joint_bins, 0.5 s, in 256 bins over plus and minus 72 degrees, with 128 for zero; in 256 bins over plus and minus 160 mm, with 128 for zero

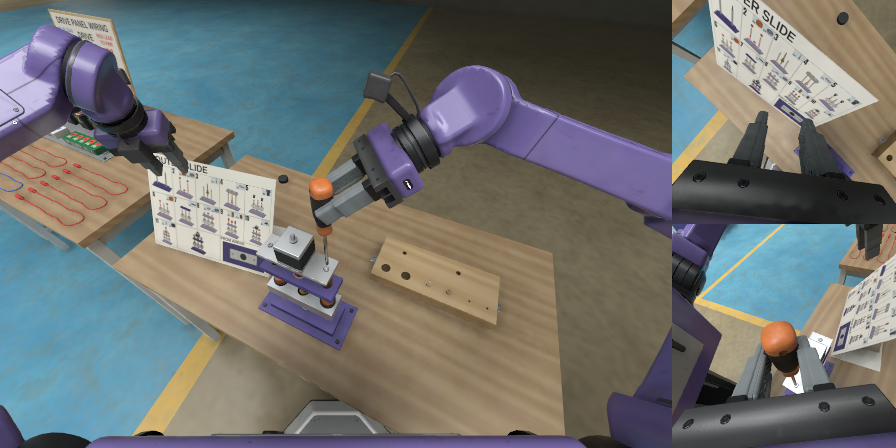R joints 112 49 93 115 128 65 -59, 379 15 447, -17 82 -55, 98 20 0, 33. L joints 134 62 64 100 65 104 12, 546 332 384, 34 6 -94, 17 -99 0, 38. Torso joints 750. Base. Head 0 50. Camera 127 0 702, 64 0 -77, 0 -100 0

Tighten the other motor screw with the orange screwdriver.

138 110 132 106 129 136 134 62 128 128 128 128 128 128 128 104 128 128 128 128 128 128
